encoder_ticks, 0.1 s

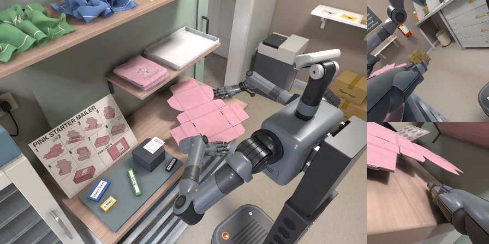R joints 27 33 -6 62 92 -64 -74, 653 -280 813, 22 34 -91, 50 76 41, 28, tips 58 103 74, 33 142 97, 6 153 102, -22 144 97. L joints 7 57 -37 126 85 -59 -59, 359 106 815, -1 -16 -99, 14 98 -16, 28, tips 58 -103 74, 33 -143 96, 6 -153 101, -22 -146 96. Torso joints 682. Base. Camera -211 750 1933, 55 -44 -71, -62 -78 0
2360,2429,1985,2749,3092,1320,1202,28,58,103,74,33,142,97,6,153,102,-22,144,97,2123,2699,1628,3476,3013,1377,1381,28,58,-103,74,33,-143,96,6,-153,101,-22,-146,96,682,0,0,2048

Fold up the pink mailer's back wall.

2358,2401,1957,2789,3056,1358,1248,27,58,104,74,33,142,96,6,153,102,-22,145,96,2125,2698,1625,3476,3009,1374,1387,28,58,-103,74,33,-142,96,6,-153,102,-22,-145,96,682,0,0,2048
